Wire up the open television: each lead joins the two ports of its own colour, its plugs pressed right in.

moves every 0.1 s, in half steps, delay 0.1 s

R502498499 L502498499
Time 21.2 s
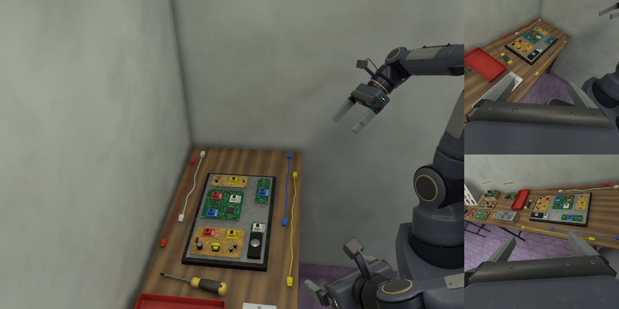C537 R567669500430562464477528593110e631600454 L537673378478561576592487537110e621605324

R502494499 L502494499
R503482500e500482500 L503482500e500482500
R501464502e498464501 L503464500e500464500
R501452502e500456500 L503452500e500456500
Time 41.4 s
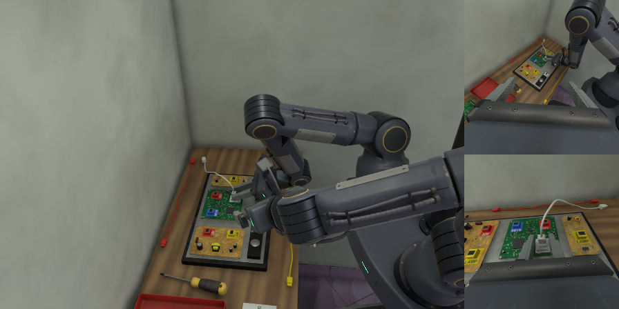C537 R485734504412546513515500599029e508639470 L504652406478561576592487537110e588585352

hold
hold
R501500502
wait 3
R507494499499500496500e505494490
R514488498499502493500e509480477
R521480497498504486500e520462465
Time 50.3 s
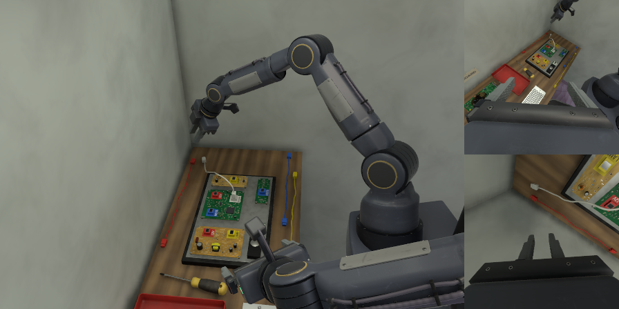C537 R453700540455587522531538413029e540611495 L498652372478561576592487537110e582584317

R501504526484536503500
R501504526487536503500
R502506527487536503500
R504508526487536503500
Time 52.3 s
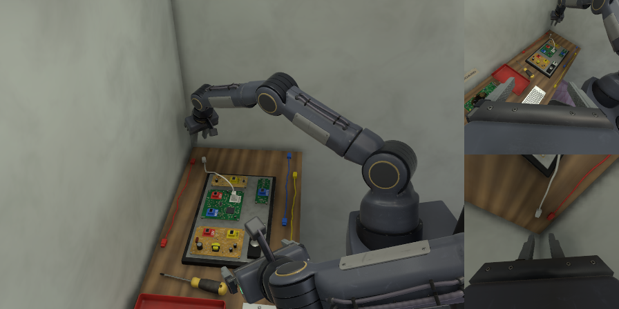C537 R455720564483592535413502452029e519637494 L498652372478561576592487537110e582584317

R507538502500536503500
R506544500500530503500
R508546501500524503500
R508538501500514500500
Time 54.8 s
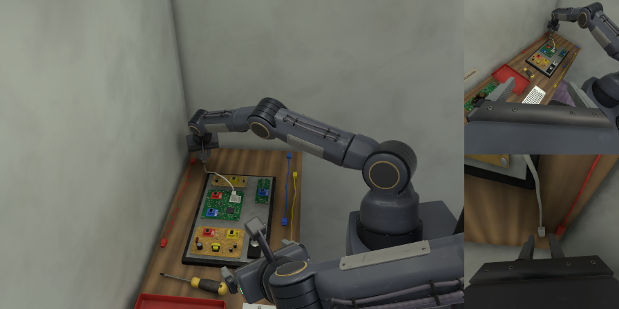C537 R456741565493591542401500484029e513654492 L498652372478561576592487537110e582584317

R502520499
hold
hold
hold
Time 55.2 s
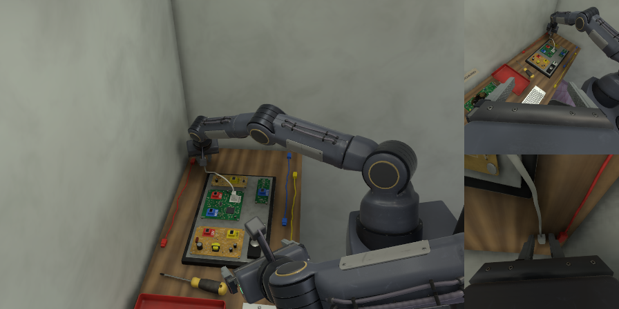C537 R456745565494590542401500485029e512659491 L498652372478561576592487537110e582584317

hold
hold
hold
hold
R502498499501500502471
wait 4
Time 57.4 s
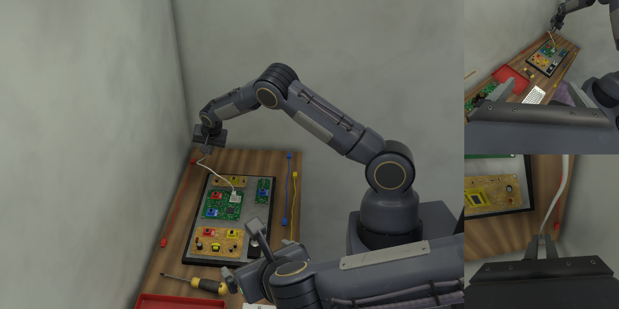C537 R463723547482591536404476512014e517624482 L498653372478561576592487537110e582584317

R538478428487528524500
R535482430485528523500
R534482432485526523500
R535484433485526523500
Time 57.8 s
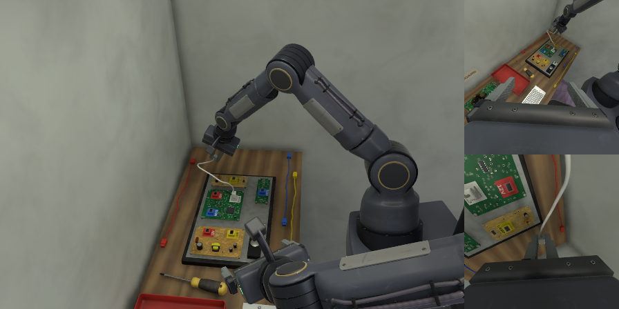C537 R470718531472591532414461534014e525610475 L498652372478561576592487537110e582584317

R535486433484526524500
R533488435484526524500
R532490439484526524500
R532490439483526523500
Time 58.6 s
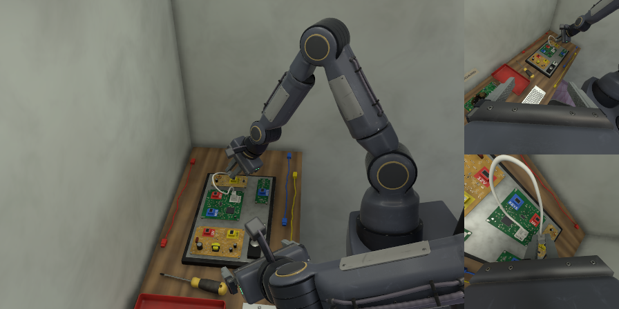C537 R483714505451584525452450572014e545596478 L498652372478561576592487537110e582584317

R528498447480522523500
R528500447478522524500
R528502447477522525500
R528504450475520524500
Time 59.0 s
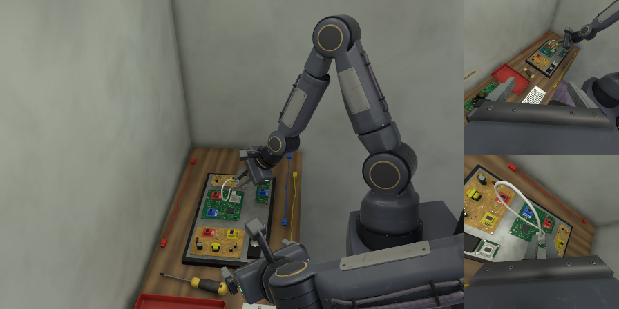C537 R489714494441578522473456585014e553596486 L498652371478561576592487537110e582584317

R528508450475520524500e496522529
R527512451477520522500
R526514454475518524500
R526516457474518522500
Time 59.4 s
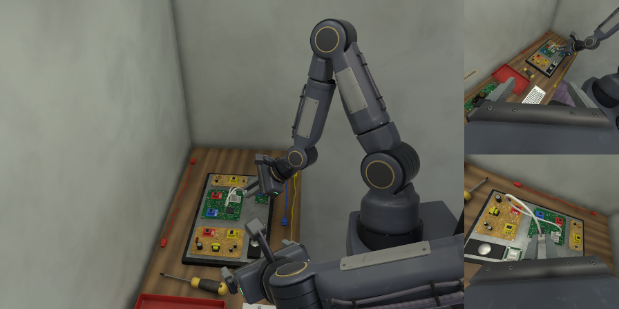C537 R495716483431570518493469595014e553601493 L498652371478561576592487537110e582584317

R525518458474516522500
R525520458474516522500
R523522465474516522500
R516522473477514519500
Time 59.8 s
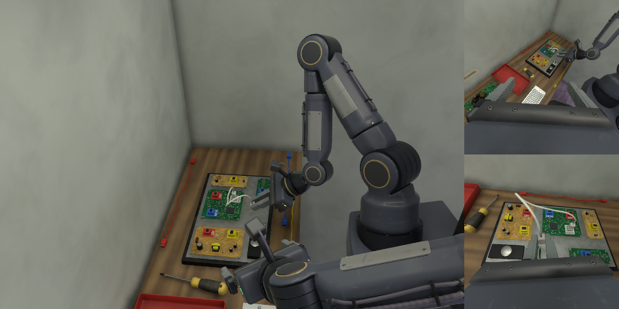C537 R500721475423562514509488599014e547614504 L498652371478561576592487537110e582584317

R511518482483508514500
R508514488489506509500
hold
hold
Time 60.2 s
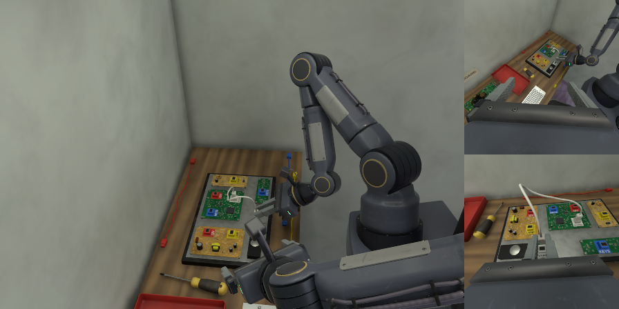C537 R502725471418556513516500599014e544630512 L498652372478561576592487537110e582584317

hold
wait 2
R503500500
R501502502
hold
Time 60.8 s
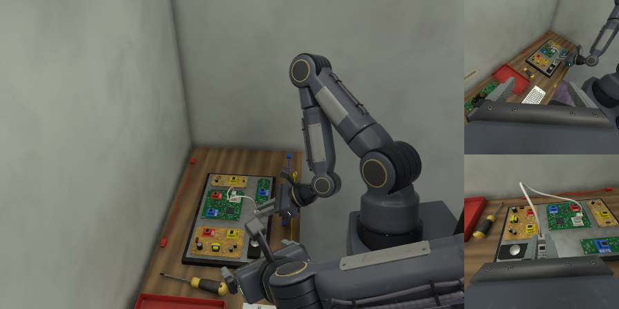C537 R502725471418556513516500599014e543631512 L498652371478561576592487537110e582584317

hold
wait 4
R503504497
R505512496499498498500
R506520495
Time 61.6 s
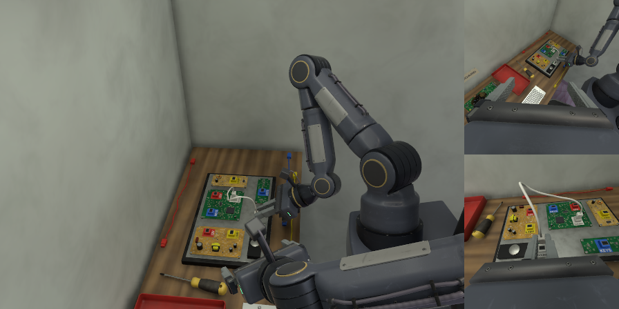C537 R502726471418556513516500599014e543632513 L498652371478561576592487537110e582584317

R506526495
R505526496
R502522499
R502518499
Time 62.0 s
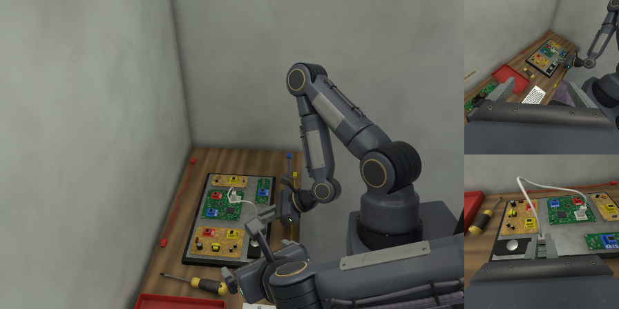C537 R503731471419557512515500599014e542639515 L498652372478561576592487537110e582584317

R502516499
R502512499
R502512499
hold
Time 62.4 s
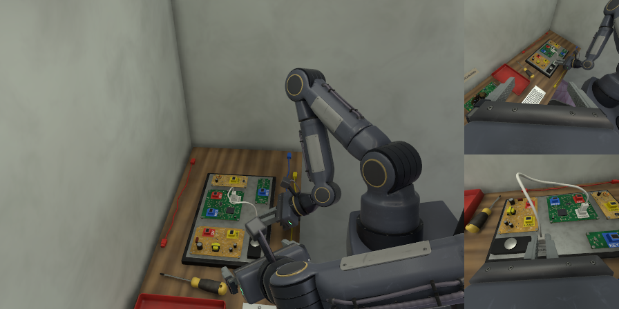C537 R502733471418556512515500599014e541643515 L498652371478561576592487537110e582584317

hold
hold
R499512498
R497520500
hold
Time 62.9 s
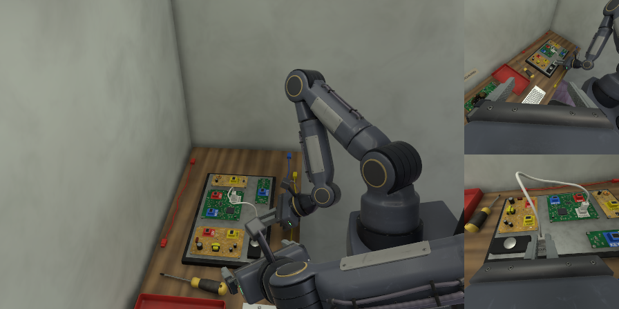C537 R502734471418556513515500599014e541645516 L498652371478561576592487537110e582584317

R497520500
hold
hold
R499510498
R503502497499500493515
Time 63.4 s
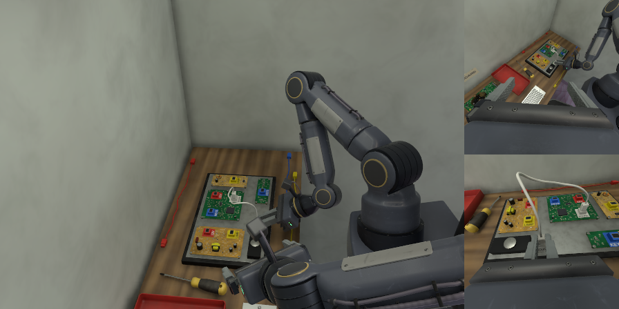C537 R502734471417554513515500599014e541646516 L498652371478561576592487537110e582584317

R503500497
hold
hold
hold
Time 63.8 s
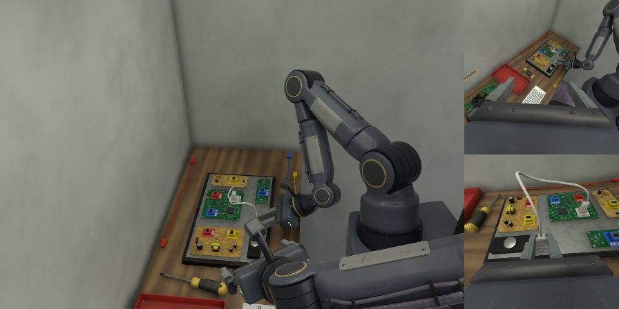C537 R502734470418556513515500599029e540644515 L498653371478561576592487537110e582585317

hold
hold
hold
R504494499500502497500
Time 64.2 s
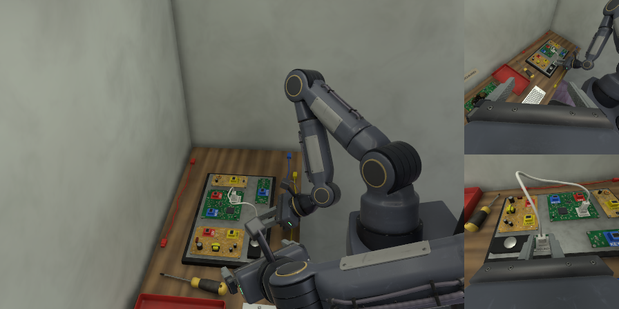C537 R503734470419557513515500599029e540644515 L498652371478561576592487537110e582584317

R510488499499506493500e491476487
R514484498500514487500
R519480497500520482500
R522480495499524477500
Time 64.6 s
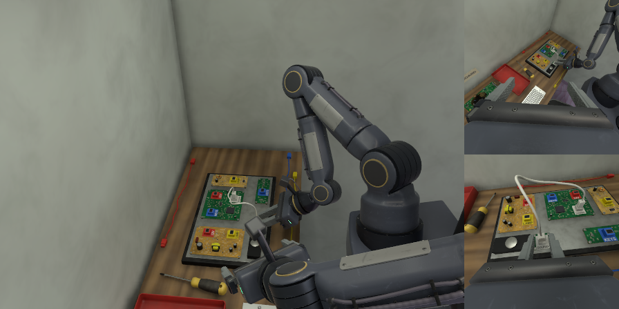C537 R505732470424562518522499598029e539640513 L498652372478561576592487537110e582584317

R525482492498526476500
R525488489498528476500
R525492486495530475500
R526496488493532477500
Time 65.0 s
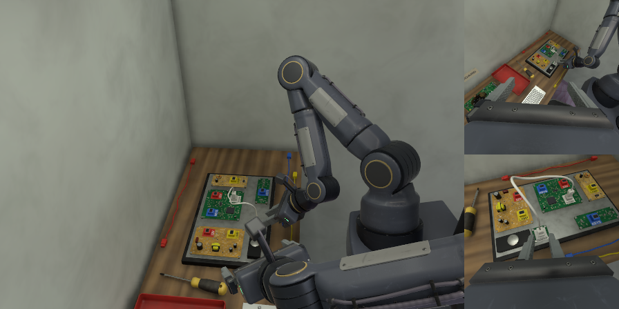C537 R509729468440575529540496592029e534630506 L498652371478561576592487537110e582584317

R529496491492532478500
R530490498489532481500
R528482508486532483500
R526476515484532485500
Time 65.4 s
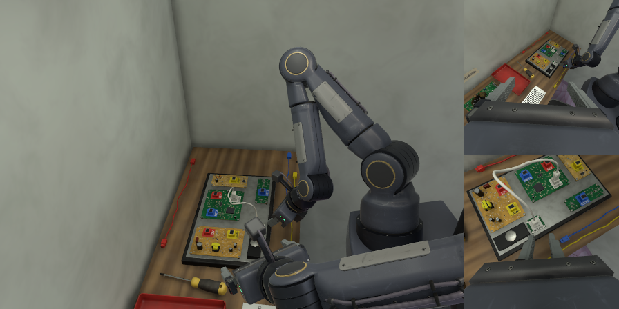C537 R515727467460585535559495581029e534623501 L498652371478561576592487537110e582584317

R523472517483532486500
R521474519480530488500
R523476520478530493500
R521482522476530494500
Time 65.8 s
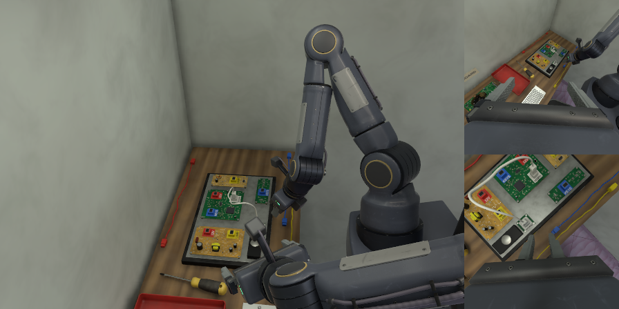C537 R519722471475592530576499565029e548608499 L498652371478561576592487537110e582584317

R519488523476530494500
R517498523476530494500
R514506522475530495500
R511514519473528496500
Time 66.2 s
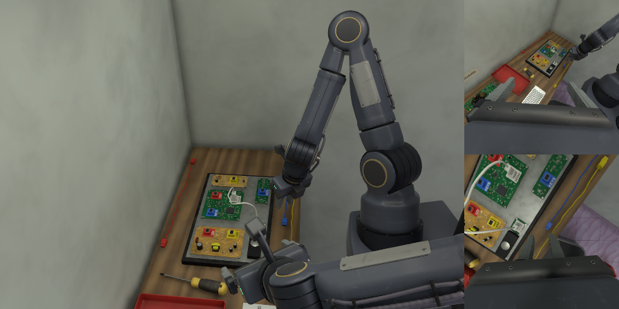C537 R523720475485597518588505547029e562599495 L498652371478561576592487537110e582584317

R509518516472526495500
R507522515472526495500e519522531
R505524512472524495500
R505522509472524495500
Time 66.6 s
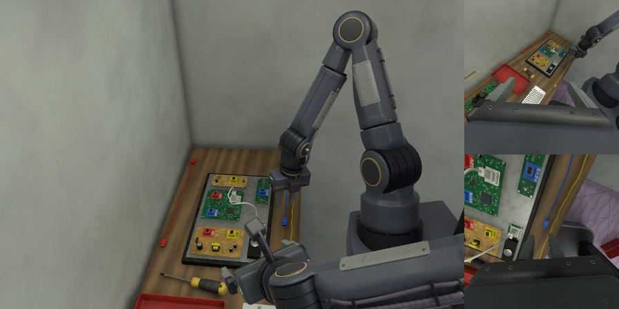C537 R524724479490599500596510527029e567600499 L498653371478561576592487537110e582584317

R505520509471524493500
R504520507471524493500
R504520507471524493500
R502520506471524493500
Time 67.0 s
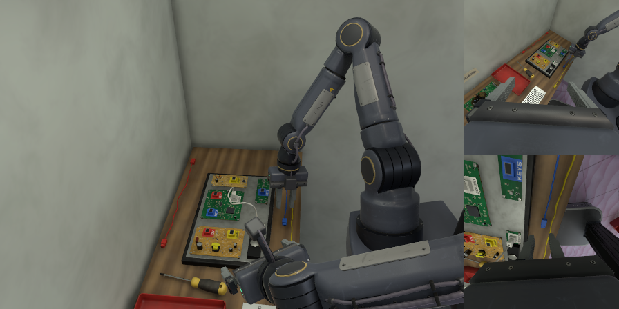C537 R524729481493598480599509507029e572608508 L498652371478561576592487537110e582584317

R504520505469522492500
R503520503472520492500
R501516502476516494500
R503512500482512494500
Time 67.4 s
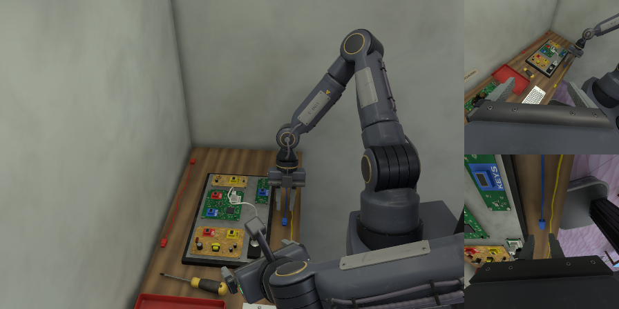C537 R524734482493592461599503491029e578620517 L498652372478561576592487537110e582584317

R503510500489508496500
R502504499496504498500
R502500499
hold
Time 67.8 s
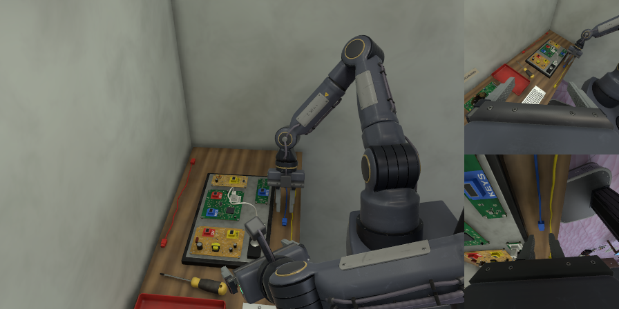C537 R524735482493589455599500485029e580626521 L498652372478561576592487537110e582584317

hold
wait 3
R502512499
R503528497
R503540497502502499500
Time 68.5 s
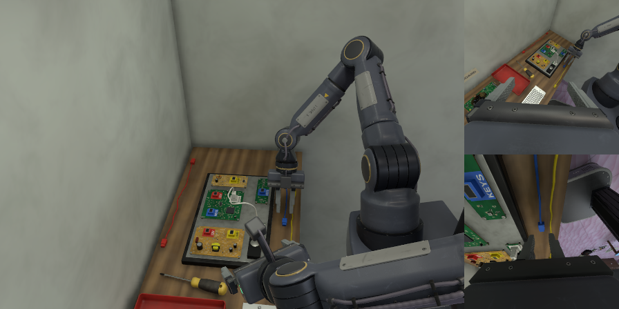C537 R524737482493589455599500485029e580626521 L498652372478561576592487537110e582584317

R502542499
R502534499
R503520500
R503508500501500502500
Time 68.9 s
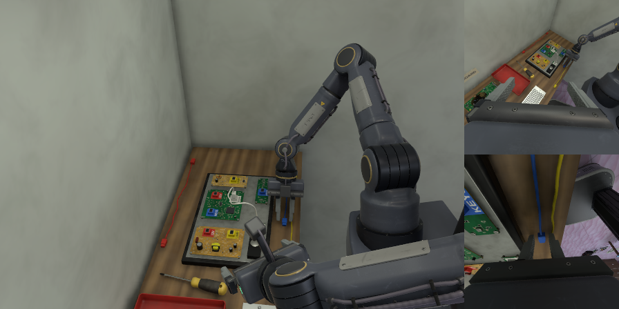C537 R524745482493589456599499484029e577633523 L498652372478561576592487537110e582584317

hold
hold
R502502499500500500471
hold
hold
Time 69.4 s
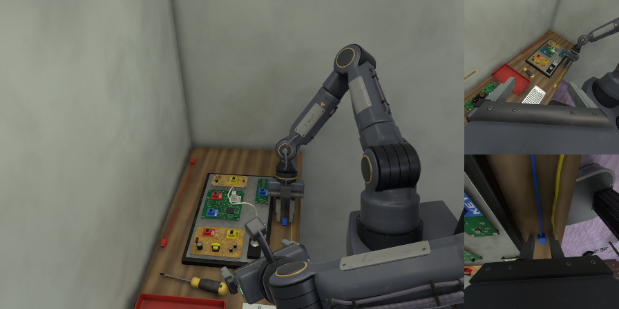C537 R524746482493589456599500484029e576633524 L498653371478561576592487537110e582584317

hold
hold
hold
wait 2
R498494501504498505500
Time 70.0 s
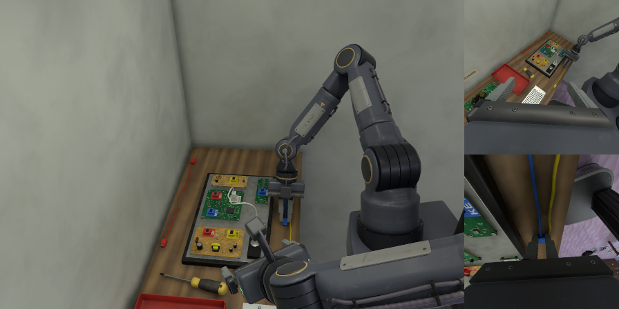C537 R525746482494589456599499484014e576633524 L498652372478561576592487537110e582584317

R498486501507496505500
R498478501512492508500
R500470500518488508500
R500464503523486512500e491440468
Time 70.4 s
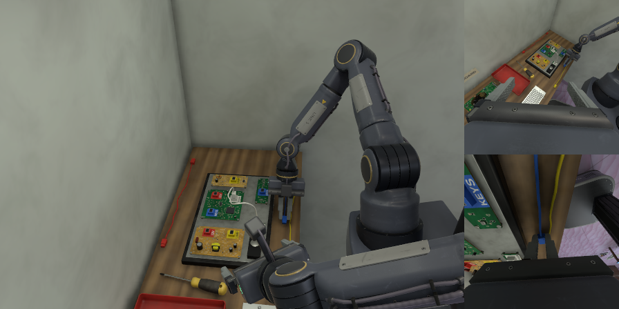C537 R524743482492592461599504489014e576629522 L498652372478561576592487537110e582584317

R498464504527484513500e487434461
R498464504530480514500
R500464506530480514500
R500464506529480512500
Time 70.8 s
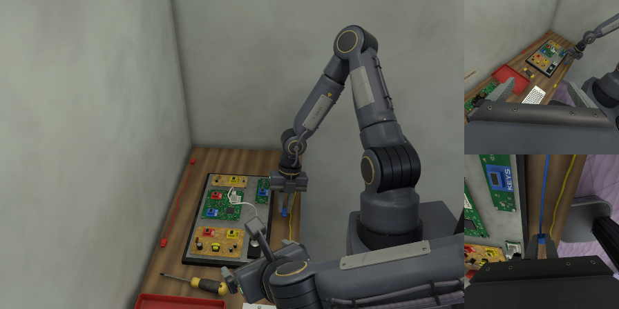C537 R524735484487597479599514503014e573615514 L498652372478561576592487537110e582585317

R498464507529480512500
R497462505530480511500
R498462507529480509500
R497460508529478509500
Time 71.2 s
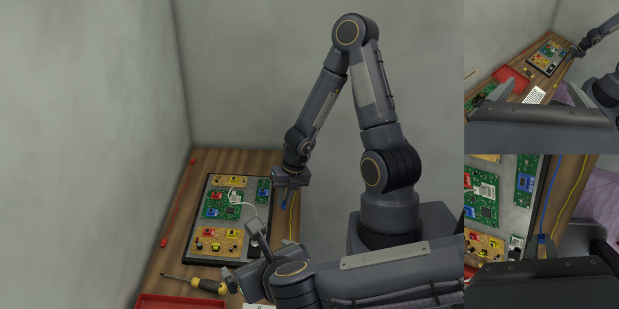C537 R523728485481598498596519522014e568602500 L498652372478561576592487537110e582585317

R498458510529478509500
R495456510529476509500
R493456511528476511500
R493454514528476511500
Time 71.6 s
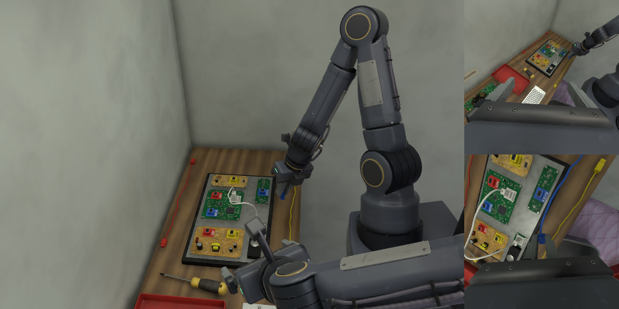C537 R522719487473595514589519541014e569593490 L498652371478561576592487537110e582585317

R493454516528476508500
R490456522528476508500
R488458526526474509500
R485462531525474510500
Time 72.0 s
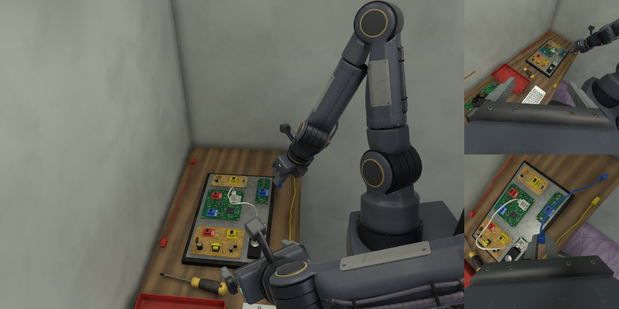C537 R520710491463589527579514560014e575588482 L498652371478561576592487537110e582585317

R483468536522474510500
R480476538520476512500
R480484541520476512500
R478498539518476511500
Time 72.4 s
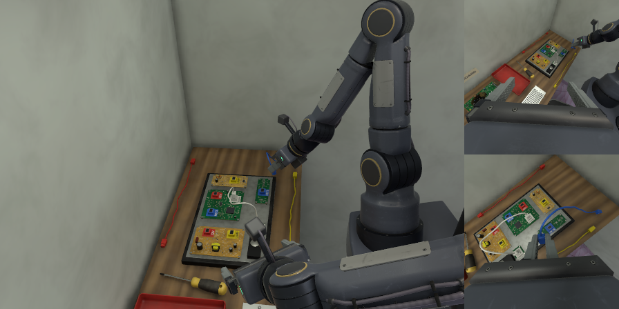C537 R516704499451581533565509575014e578586477 L498652371478561576592487537110e582585317

R478506539518476511500
R480518535517474514500
R482528531516472518500e500552589
R485538526514472520500e509570603
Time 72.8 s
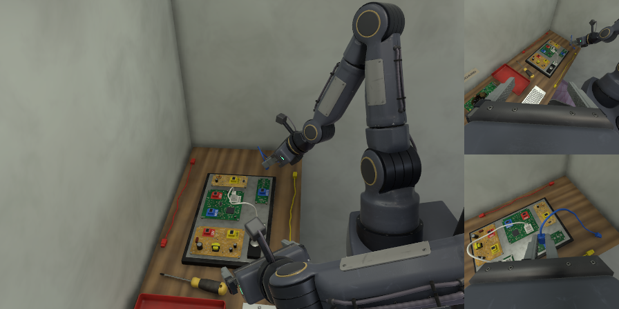C537 R511706507438572533550504587014e576590486 L498652371478561576592487537110e582585317

R490542519513472521500e519582602
R493546511512470524500e526594599
R497546505512472524500
R498546501508474522500
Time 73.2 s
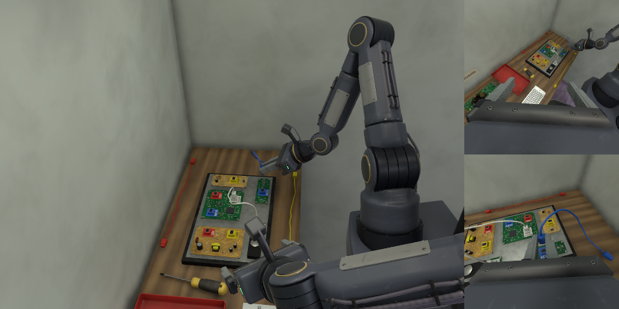C537 R509716511422558524531502595014e580607508 L498652372478561576592487537110e582584317

R500542500506478519500
R502530499503484513500
R503520497504490507500
R503510497
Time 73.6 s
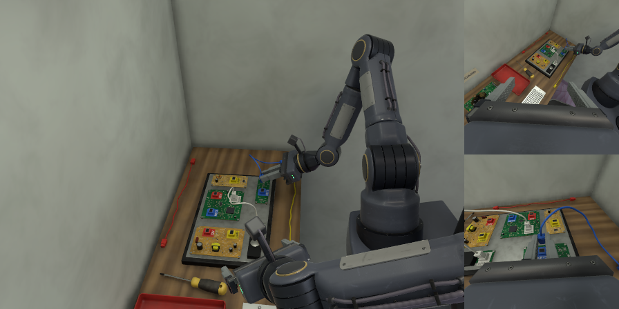C537 R508724511413547515517501599014e586624520 L498652372478561576592487537110e582584317

R502504499501498502500
hold
hold
hold
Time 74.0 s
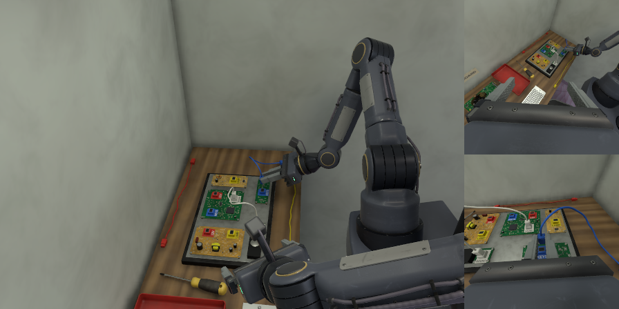C537 R508725511412546514515500599014e587627521 L498652372478561576592487537110e582584317

hold
R500496497
hold
hold
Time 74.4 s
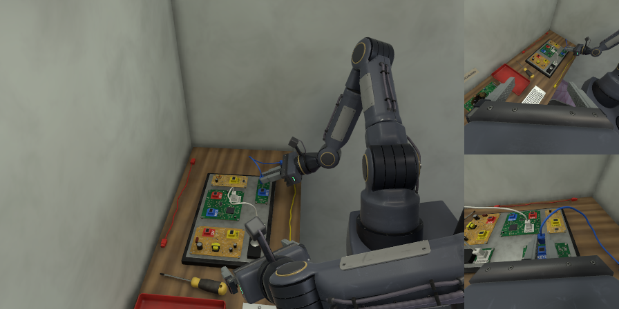C537 R508725511412546514515500599014e587627521 L498652372478561576592487537110e582584317

hold
hold
hold
hold
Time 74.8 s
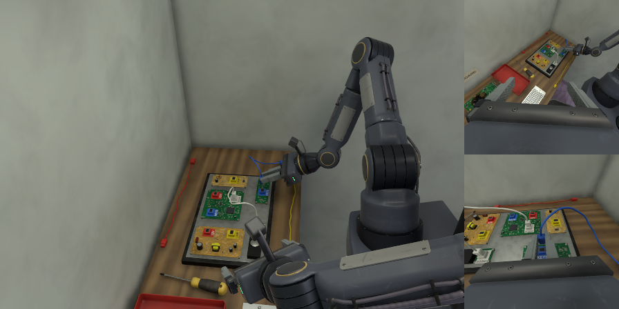C537 R508725511412546514515500599014e587627521 L498652372478561576592487537110e582584317

hold
R503504497
R505510496
R505520493
R505526493
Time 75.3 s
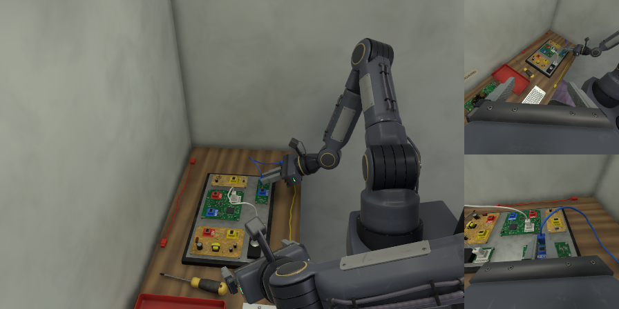C537 R509726511412546514515500599014e587628522 L498652372478561576592487537110e582584317

R505526496
R503522497
R502518499
R500514500
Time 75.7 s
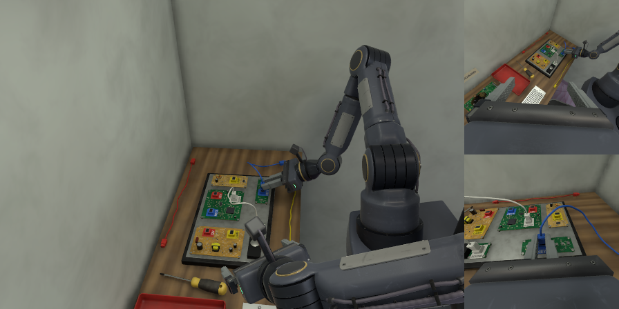C537 R509732510412546514515500599014e587635524 L498652372478561576592487537110e582584317

R502512499
R502514499
hold
R502514499498500494500
